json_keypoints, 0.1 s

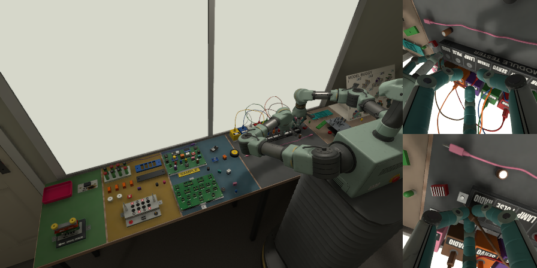R 589 -186 56, -3 -14 -99, 19 97 -14, 7, tips 0 -9 144, 11 6 145, -11 5 145. L 533 -37 112, 34 -48 -81, -46 66 -59, 26, tips 0 21 147, 18 -10 146, -18 -10 147. Base. Camera -344 837 1099, 70 -25 -67, -35 -94 -2
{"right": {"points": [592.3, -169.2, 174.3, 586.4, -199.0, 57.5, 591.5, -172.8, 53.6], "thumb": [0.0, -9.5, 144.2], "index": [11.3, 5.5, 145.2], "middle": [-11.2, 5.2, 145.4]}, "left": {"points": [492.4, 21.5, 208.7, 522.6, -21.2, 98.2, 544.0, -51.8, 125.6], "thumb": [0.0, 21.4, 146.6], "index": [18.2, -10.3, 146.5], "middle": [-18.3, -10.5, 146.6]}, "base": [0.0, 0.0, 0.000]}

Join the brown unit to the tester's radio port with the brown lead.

{"right": {"points": [593.0, -165.5, 197.0, 587.9, -192.0, 79.7, 591.6, -172.6, 76.9], "thumb": [0.0, -3.0, 140.7], "index": [-2.0, 0.4, 138.3], "middle": [2.9, 0.1, 137.8]}, "left": {"points": [492.3, 21.6, 208.8, 522.4, -21.1, 98.3, 543.8, -51.7, 125.7], "thumb": [0.0, 21.5, 146.6], "index": [18.3, -10.3, 146.4], "middle": [-18.5, -10.5, 146.6]}}
